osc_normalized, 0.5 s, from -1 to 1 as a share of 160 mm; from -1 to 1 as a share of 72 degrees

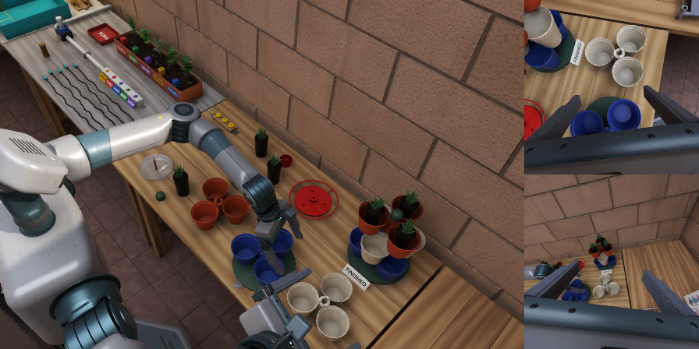R 409 -473 659, 80 18 -57, 1 -96 -29, 128. L 604 -148 198, 20 -37 -91, -87 -50 1, 128. Base. Camera 152 -647 1340, 37 53 -76, 84 -55 2

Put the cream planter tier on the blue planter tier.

[0.000, 0.000, 0.000, 0.000, 0.000, 0.000, -1.00, -0.109, -0.376, -0.451, -0.023, -0.012, -0.059, -1.00, 0.000, 0.000, 0.000]
